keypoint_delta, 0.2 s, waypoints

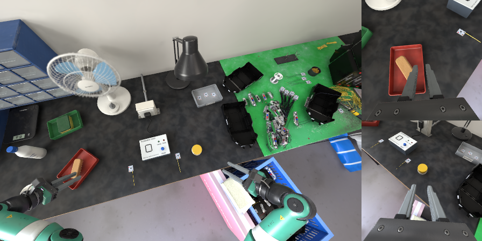R 207 614 17, -51 75 43, 64 0 77, 30. L -496 683 -18, 27 85 45, 86 0 -51, 20. Base. Head 0 69. Camera 1511, 0 93 36, 100 0 0

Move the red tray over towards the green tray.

R498500500500501500500501500 L498499500500500500500500500 B500494493
